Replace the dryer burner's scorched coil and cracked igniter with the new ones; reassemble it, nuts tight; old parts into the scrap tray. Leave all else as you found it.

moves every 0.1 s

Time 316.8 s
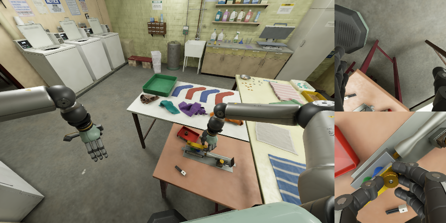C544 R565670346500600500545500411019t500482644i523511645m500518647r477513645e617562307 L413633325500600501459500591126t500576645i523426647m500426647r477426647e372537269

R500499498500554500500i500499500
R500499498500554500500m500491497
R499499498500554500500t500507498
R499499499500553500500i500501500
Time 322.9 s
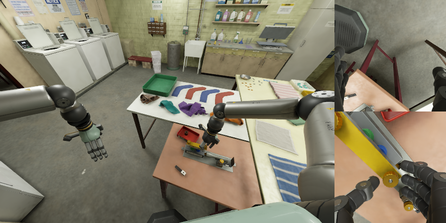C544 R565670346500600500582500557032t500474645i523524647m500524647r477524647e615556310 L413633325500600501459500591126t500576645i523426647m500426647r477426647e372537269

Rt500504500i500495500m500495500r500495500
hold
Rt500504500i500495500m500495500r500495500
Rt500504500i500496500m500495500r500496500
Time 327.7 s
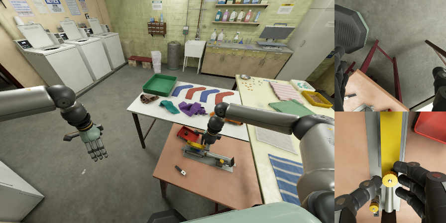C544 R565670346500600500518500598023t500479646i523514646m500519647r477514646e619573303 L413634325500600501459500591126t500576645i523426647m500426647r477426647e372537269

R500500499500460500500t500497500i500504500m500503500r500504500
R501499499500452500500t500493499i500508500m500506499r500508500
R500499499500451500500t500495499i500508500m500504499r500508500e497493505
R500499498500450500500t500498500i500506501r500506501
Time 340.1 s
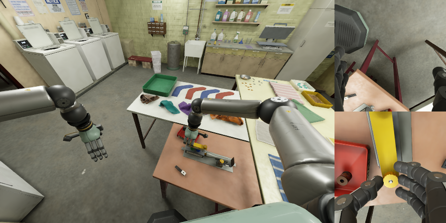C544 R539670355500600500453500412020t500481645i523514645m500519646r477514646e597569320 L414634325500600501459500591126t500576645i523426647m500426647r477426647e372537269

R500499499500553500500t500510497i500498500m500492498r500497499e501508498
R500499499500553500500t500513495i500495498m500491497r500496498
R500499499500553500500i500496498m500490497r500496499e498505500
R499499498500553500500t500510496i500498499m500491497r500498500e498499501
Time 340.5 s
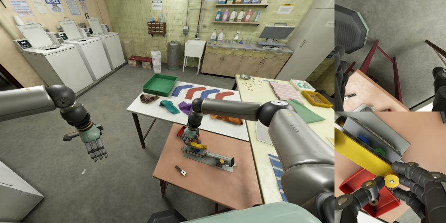C544 R539670354500600500404500471019t500483644i523511644m500519647r477511644e598572319 L414633325500600501459500591126t500576645i523426647m500426647r477426647e372537269

R499499498500553500500t500508498m500491498r500500501
R499499499500553500500t500507498i500501501r500501501e498500501
R499499499500553500500t500506498m500492498e497497502
R499499500500554500500t500505498i500502501m500493498r500502500
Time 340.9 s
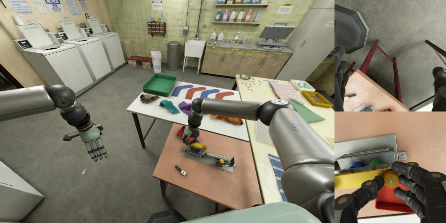C544 R539670354500600500412500547020t500482645i523512645m500519647r477511645e598571319 L414633325500600501458500591126t500576645i523426647m500426647r477426647e372537269

R499499500500553500500t500503499i500502501m500494498r500503501e497502501
R500500499500553500500t500503499i500503501e497499502
R499499499500552500500r500502501
R499499499500549500500
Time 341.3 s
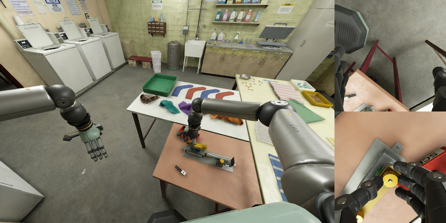C544 R539670354500600500470500595020t500481645i523514646m500518646r477514646e598572319 L414633325500600501459500591126t500576645i523426647m500426647r477426647e372537269

R500499499500531500500t500504499
Rt500506498
Rt500507498i500499500r500499500
hold
Rt500506499m500495499
Rt500502500i500501500m500498500r500501500
Rt500499500m500501500
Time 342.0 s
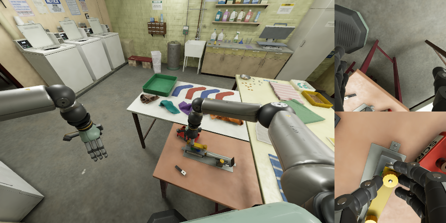C544 R539670354500600500488500599022t500480646i523514646m500519647r477514646e598573319 L414633325500600501458500591126t500576645i523426647m500426647r477426647e372537269

R500499499501499500500i500502500r500502500
R500500499501495500500t500499499i500502500r500502500
R500500499500478500500t500499500i500502500m500501500r500502500
R500499499500460500500t500497500i500504500m500503500r500504500e494491505
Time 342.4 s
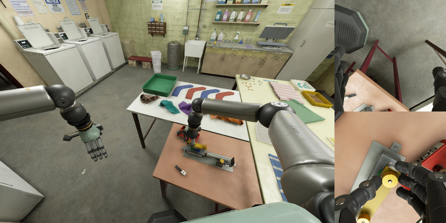C544 R539670355500600500466500594024t500478646i523516646m500520647r477516646e598573319 L414633325500600501459500591126t500576645i523426647m500426647r477426647e372537269

R501499499500451500500t500494500i500507500m500506500r500508500
R501499498500450500500t500496499i500507500m500504499
R501499498500450500500
R500499499500449500500
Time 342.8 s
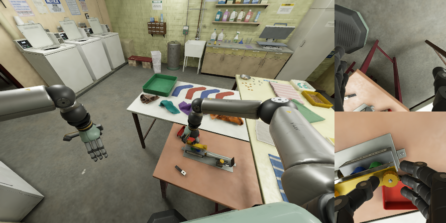C544 R539670355500600500411500546033t500474645i523523646m500524646r477523646e597569320 L414633325500600501459500591126t500576645i523426647m500426647r477426647e372537269

R500500499500450500500m500500501e493490505
R500499499500449500500
R500499499500449500500
R500499498500449500500
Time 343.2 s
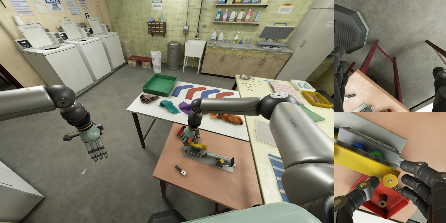C544 R539670354500600500404500472033t500474645i523524646m500525647r477523646e596565321 L414633325500600501459500591126t500576645i523426647m500426647r477426647e372537269

R501499499500451501500e494490504
R501499499500451501500
R501499499500449500500
R500500498501449500500
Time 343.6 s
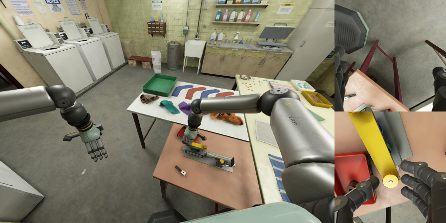C544 R539670355500600500449500414033t500474645i523524646m500525647r477523646e594561322 L414634325500600501458500591126t500576645i523426647m500426647r477426647e372537269

R500499499500449500500
R500499499500450500500e491488505
R501499499500450500500
R500499499500450500500
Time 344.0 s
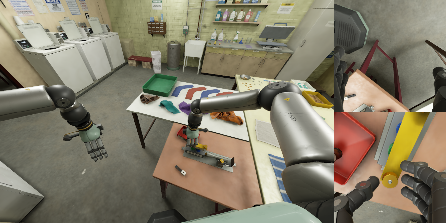C544 R539670354500600500521500402033t500474645i523524646m500525647r477523646e592556323 L414633325500600501459500591126t500576645i523426647m500426647r477426647e372537269

R500500499498450499500
R501501499496453498500e484497506
R500500500496470498500
R500500499498489499500e495504503
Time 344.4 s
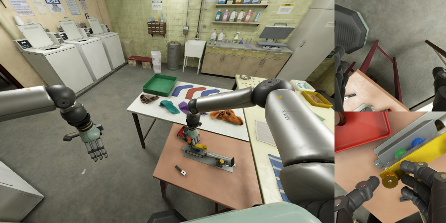C544 R539671355504600496568494427033t500474645i523524646m500525647r477523646e587554325 L414634325500600501458500591126t500576645i523426647m500426647r477426647e372537269

hold
hold
Rt500501500i500499500m500497499r500499500
Rt500504500i500496500m500494499r500496500
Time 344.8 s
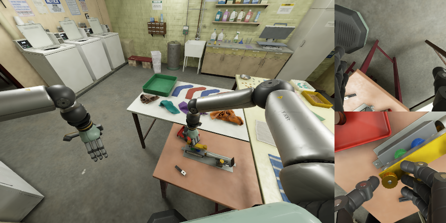C544 R539671355504600496568495427031t500475645i523523646m500523647r477523646e587555325 L414633325500600501459500591126t500576645i523426647m500426647r477426647e372537269

R500499499
Rt500504500i500496500m500495500r500496500
Rt500504500i500496500m500496500r500496500
Rt500504500i500496500m500499500r500496500
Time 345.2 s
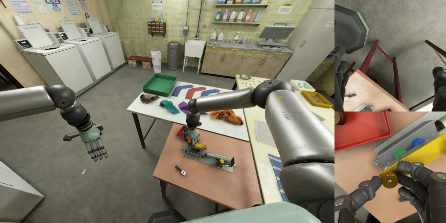C544 R539671354504600496568494427023t500479645i523518646m500519647r477518646e587555325 L414633325500600501458500591126t500576645i523426647m500426647r477426647e372537269

Rt500501500m500501500
Rt500507498m500496499
Rt500515494i500495498m500491497r500495498
Rt500521491i500492497m500487496r500492497
R501499498500503500500
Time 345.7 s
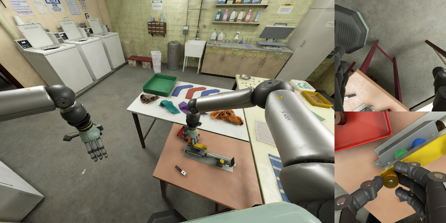C544 R539671355504600496568495427019t500482644i523513645m500519647r477513645e587555325 L414634325500600500459500591126t500576645i523426647m500426647r477426647e372537269

R502499498500518500500t500519492i500494498m500485495r500494498
R502499497500534500500i500496499m500483495r500496499
R502499497500543500500
R503499497500545500500t500515494i500499500
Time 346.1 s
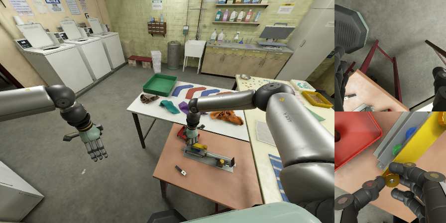C544 R539670355502600495533495406017t500485643i523507643m500519647r477507643e590558323 L414634325500600500459500591126t500576645i523426647m500426647r477426647e372537268

R503499497500545500500t500512495i500501501m500486496r500501501
R503499497500545500500t500510496i500503501m500488496r500503501e507508497
R502499496500545500500t500508498i500504502m500489497r500504502
R501499496499542500500t500506498i500504502m500490497r500504502
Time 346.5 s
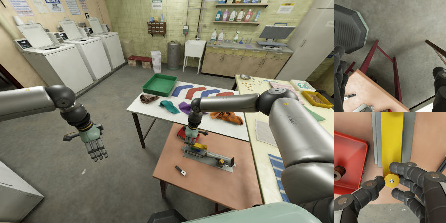C544 R539670355498600496469495405018t500484644i523509644m500519648r477509644e594561322 L414633325500600501459500591126t500576645i523426647m500426647r477426647e372537268

R501500497499527500500t500505498i500503501r500503501
R502500497t500505498i500503501m500492497r500503501
Rt500503499i500503501m500493498r500503501
Rm500492498
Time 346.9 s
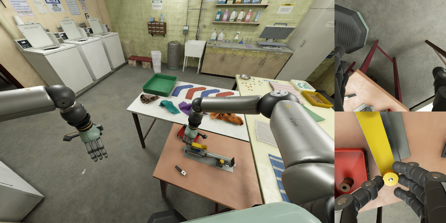C544 R539670355497600496448495415019t500482645i523512645m500518647r477512645e595563321 L414634325500600501458500591126t500576645i523426647m500426647r477426647e373537268

R503500496500503500500t500506498i500501500m500491497r500501500
R503500497500513500500i500499499r500499499
R503501497499522499500t500507497m500492497
R503501496499518499500t500508498i500499500
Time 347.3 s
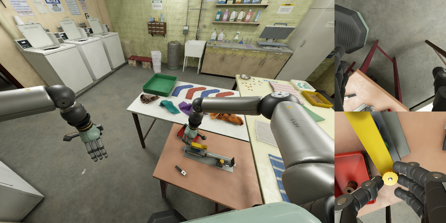C544 R539670355496600497434495425018t500482645i523513645m500517647r477512645e596564321 L414634325500600500459500591126t500576645i523426647m500426647r477426647e372537268

Rt500510497i500499500m500492498r500499500
R504500495t500511496i500498500m500491497r500498500
hold
Rt500507498i500499500m500493498r500499500
Rt500502499i500501500m500498499r500501500
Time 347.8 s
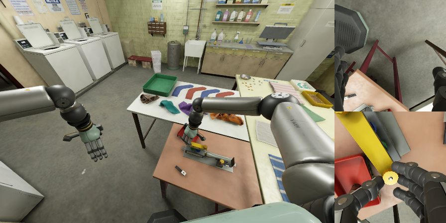C544 R539670355496600497430495429018t500482645i523511645m500518647r477510645e597565320 L414634325500600500459500591126t500576645i523426647m500426647r477426647e373537268

R503500495499499500500t500499500m500501500
Ri500502500r500502500
R503501496500501500500t500500499i500502500m500501500r500502500
Rt500500499i500503500r500503500
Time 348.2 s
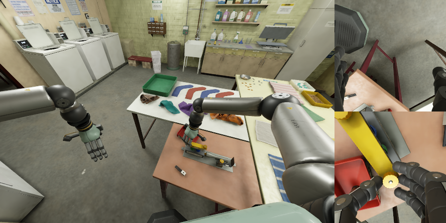C544 R539671354496600496430495429022t500480645i523513645m500520647r477512645e597565320 L414633325500600501458500591126t500576645i523426647m500426647r477426647e372537269

R500498499t500498500i500504500m500503500r500504500
R501488499t500493500i500509501m500506499r500509501
R503478497500502500500t500490500i500510501m500507499r500510501
R510479493500514500500t500494500i500509501m500505499r500509501
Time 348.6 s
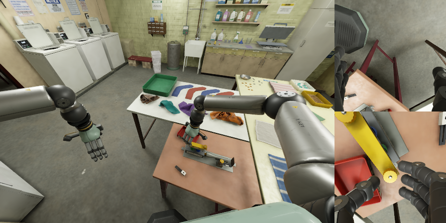C544 R540665354496600497427495432034t500474645i523522646m500525646r477521646e599563320 L414634325500600500459500591126t500576645i523426647m500426647r477426647e373537269

R519486489500528499500m500502500r500506501e519496490
R526494485500539499500e525500485
R528498483500545499500e527503482
R531501482500549499500e527505480
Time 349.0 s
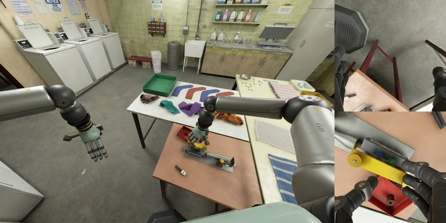C544 R551663348496600499401496485037t500472645i523525646m500526646r477525646e610562313 L414633325500600501458500591126t500576645i523426647m500426647r477426647e372537269

R531501482500549499500e526504479
R531500481500550499500
R532500480499551499500
R532500481499550499500
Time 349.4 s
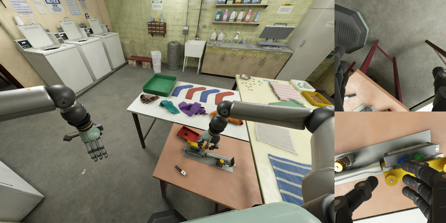C544 R565663341498600501418497557037t500472645i523525646m500526646r477525646e622564303 L413633325500600501459500591126t500576645i523426647m500426647r477426647e372537269

R533502481499551499500
R532507481500550499500e519499477
R532512481499551499500
R531518481499551500500
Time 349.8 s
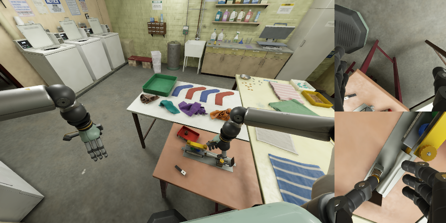C544 R579667333500600501479499598037t500472645i523525646m500526646r477525646e631564292 L413633325500600501458500591126t500576645i523426647m500426647r477426647e372537269

R531523482499550500500
R527522484499542500500
R522518487500533500500
R512510492500519500500
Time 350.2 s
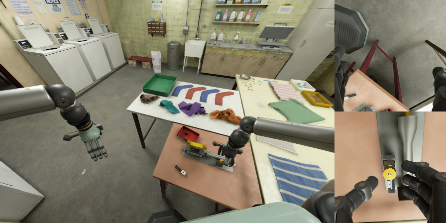C544 R590676327500600500536500593037t500472645i523525646m500526646r477525646e635566283 L413633325500600501458500591126t500576645i523426647m500426647r477426647e372537269

hold
hold
hold
hold
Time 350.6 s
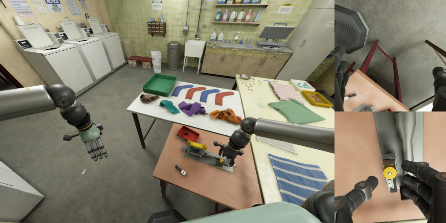C544 R590676327500600500538500593037t500472645i523525646m500526646r477525646e636566282 L413633325500600500459500591126t500576645i523426647m500426647r477426647e372537269

R499499499
R498498499
hold
R499499499
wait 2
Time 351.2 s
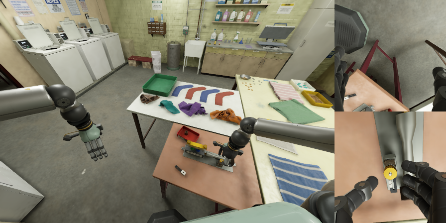C544 R590676327500600500537500593037t500472645i523525646m500526646r477525646e636566283 L413633325500600501458500591126t500576645i523426647m500426647r477426647e372537269

R500506499
R500513499
R500515499
R500513498
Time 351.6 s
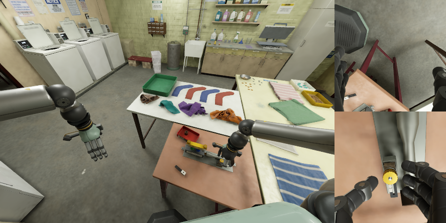C544 R590681327500600500537500593037t500472645i523525646m500526646r477525646e635568284 L413633325500600501459500591126t500576645i523426647m500426647r477426647e372537269

R500507499
hold
hold
hold
Rt500503500i500497500m500497500r500497500
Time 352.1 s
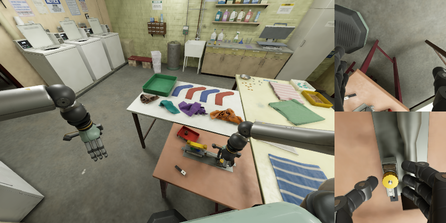C544 R590683327500600500537500593037t500472645i523525646m500526646r477525646e635569285 L413633325500600501459500591126t500576645i523426647m500426647r477426647e372537269

Rt500507500i500494500m500493500r500493500
Rt500510500i500491500m500490500r500495500
Rt500505500i500496500m500495500r500495500
Rt500505500i500496500m500495500r500495500
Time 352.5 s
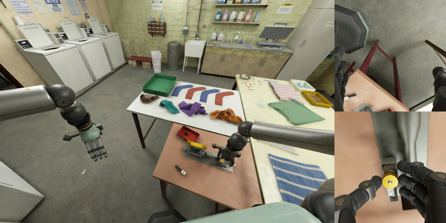C544 R590683327500600500537500593023t500479645i523518646m500519647r477520646e635569284 L413633325500600501458500591126t500576645i523426647m500426647r477426647e372537269

Rt500504499i500499500m500498499r500498500
Rt500512496i500495499m500493498r500495499
Rt500519492i500492497m500489496r500492497
R500499499500489500500t500521491i500491497m500488496r500492497
